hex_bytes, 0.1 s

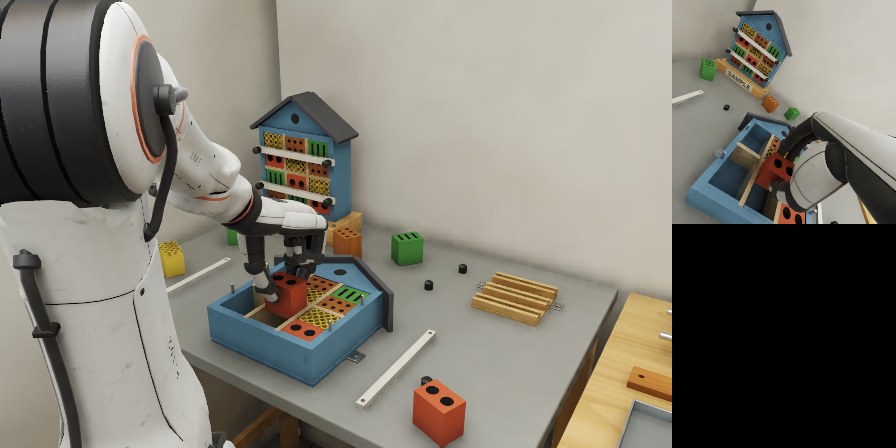R -91 450 819, 8 99 13, 57 -15 81, 36, tips 21 38 176, 33 95 177, 9 95 177, -15 61 79, -31 60 72. Base. Camera 1384, -1 39 92, 100 2 0

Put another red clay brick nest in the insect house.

7FF7FE81D800800800D89800800800800800800800800800800800800800800800800800800
